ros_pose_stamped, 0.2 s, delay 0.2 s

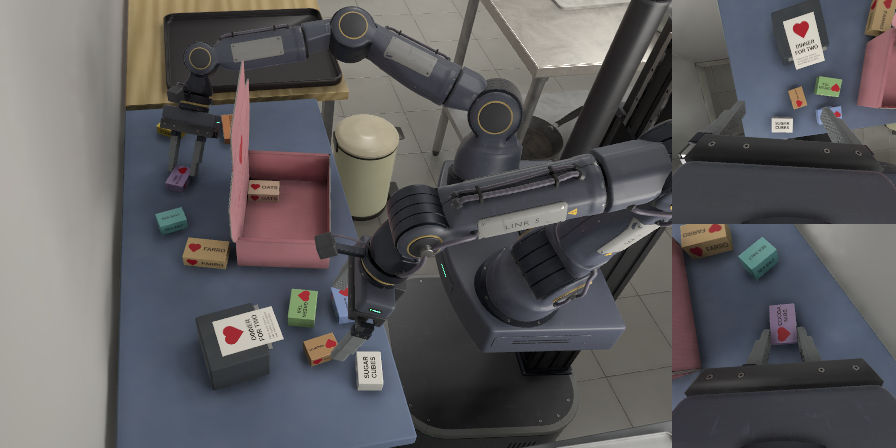R 709 -154 19, 19 61 -77, 96 -30 0, 37. L 427 320 173, 34 -3 -94, -9 -100 0, 110. Base. Camera 523 818 926, -10 -66 -74, -99 7 7
right_pose: {position: {x: 0.7088, y: -0.1543, z: 0.0194}, orientation: {x: -0.757, y: -0.557, z: -0.274, w: 0.204}}
right_gripper: {position: 0.0369}
left_pose: {position: {x: 0.4268, y: 0.3201, z: 0.1729}, orientation: {x: 0.984, y: -0.043, z: 0.174, w: 0.007}}
left_gripper: {position: 0.1100}
base: {forward: 0.0000, left: 0.0000, turn_left: 0.000}

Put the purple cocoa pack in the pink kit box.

right_pose: {position: {x: 0.7044, y: -0.1695, z: 0.0402}, orientation: {x: -0.756, y: -0.558, z: -0.275, w: 0.203}}
right_gripper: {position: 0.0346}
left_pose: {position: {x: 0.4266, y: 0.3200, z: 0.1729}, orientation: {x: 0.984, y: -0.043, z: 0.174, w: 0.007}}
